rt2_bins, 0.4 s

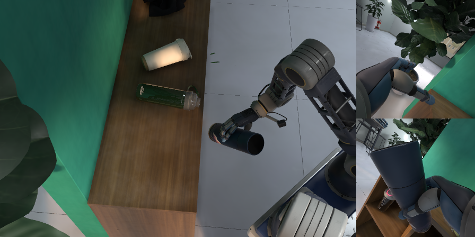R 547 50 702, -10 53 -84, 38 80 46, 70, tips 11 -3 105, 17 83 106, 3 77 106, -10 77 102. L 315 477 860, 99 -10 -14, -10 -100 1, 81, tips 13 10 103, 18 -89 104, 3 -89 105, -11 -90 102. Camera 174 586 1845, 42 -33 -85, -64 -77 -2

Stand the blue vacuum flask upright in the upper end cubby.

0 129 135 91 142 163 85 83 128 128 128 128 128 128 128 128 128 129 130 128 128 128 128 128 128 128 0 128 128 128 128 128 128 128 128 128 128 128 128
